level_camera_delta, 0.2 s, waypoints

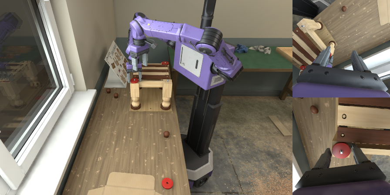R -80 653 1081, 0 100 0, 97 1 23, 66. L -34 473 932, 0 100 -1, -68 0 -73, 66. Base. Camera 897, 0 60 80, 100 0 0

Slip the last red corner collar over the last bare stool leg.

R500492500500500500500 L502506492 B500500500
